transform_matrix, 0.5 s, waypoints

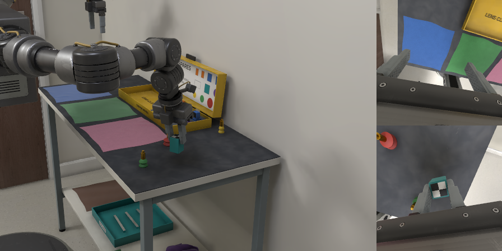R 446 -514 897, 23 12 -97, 46 -89 0, 31. L 540 329 1093, 0 0 -100, 0 -100 0, 110. Base. Camera -215 -1605 1436, 50 78 -36, 85 -53 2
right matrix: 0.858 0.459 0.231 0.446 0.443 -0.888 0.120 -0.514 0.260 -0.001 -0.966 0.897; gripper: 0.031
left matrix: 1.000 0.000 0.000 0.540 0.000 -1.000 0.000 0.329 0.000 0.000 -1.000 1.093; gripper: 0.110
base: 0.000 0.000 0.000

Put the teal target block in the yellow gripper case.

right matrix: 0.940 0.233 0.250 0.540 0.224 -0.972 0.064 -0.357 0.258 -0.005 -0.966 0.915; gripper: 0.027
left matrix: 1.000 0.000 0.000 0.541 0.000 -1.000 0.000 0.330 0.000 0.000 -1.000 1.093
